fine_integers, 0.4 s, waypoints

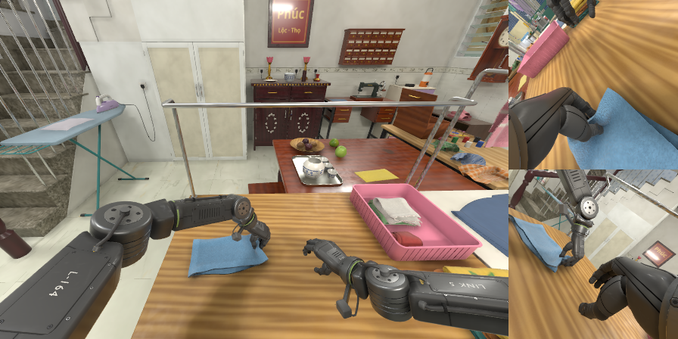R 452 -166 882, 36 20 -91, 80 43 41, 35, tips 13 16 104, 18 63 105, 3 64 105, -10 63 102, -24 65 92. L 557 -14 797, -1 16 -99, -6 98 16, 2, tips 12 -30 105, 17 -45 106, 1 -44 106, -11 -39 103, -23 -40 92. Base. Head 0 32. Camera 144 -2 1382, 85 0 -53, 0 -100 0
45175,-16566,88221,14769,24773,5268,3532,1271,1558,10440,1753,6337,10483,326,6364,10531,-1026,6336,10192,-2354,6504,9158,55734,-1374,79685,990,-31286,-2555,218,1213,-2978,10480,1718,-4485,10618,64,-4426,10606,-1070,-3892,10258,-2313,-3997,9209,0,0,0,6,5574

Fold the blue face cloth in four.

45146,-16544,88254,14769,24767,5267,3520,1277,1489,10439,1728,6419,10490,353,6403,10491,-1023,6342,10188,-2347,6510,9155,55405,-8,81482,1220,-31309,-1291,0,1761,-6440,8629,1607,-2421,9613,395,-3305,9978,-1047,-3810,10223,-2314,-3993,9209,-5,4,2,6,5590
